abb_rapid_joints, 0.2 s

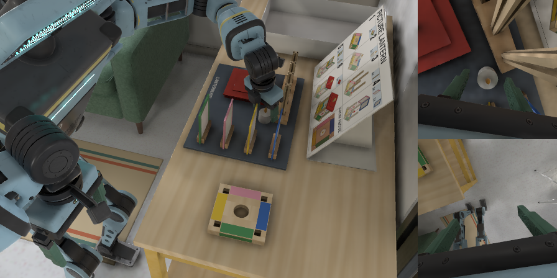R joints 150 59 -89 125 -60 103 -111, 365 -257 292, 0 0 -100, 0 -100 0, 110. L joints 111 62 -91 105 73 -86 105, 514 382 47, 10 18 -98, 87 -49 0, 66. Torso joints 381. Base. Camera 695 -487 904, -26 61 -75, 92 39 0
T_ROB_R: MoveAbsJ [150.1,59.4,-88.7,124.7,-60.3,103.4,-110.9], vmax, fine, tool0;
T_ROB_R: g_MoveTo 110.0;
T_ROB_L: MoveAbsJ [111.1,62.0,-90.7,104.9,72.8,-86.5,105.1], vmax, fine, tool0;
T_ROB_L: g_MoveTo 65.8;
Set_torso [381.3];
Set_base [0.0,0.0,0.0];

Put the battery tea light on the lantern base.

T_ROB_L: MoveAbsJ [110.6,62.0,-90.8,104.8,72.4,-85.8,105.2], vmax, fine, tool0;
Set_base [0.0,0.1,0.0];
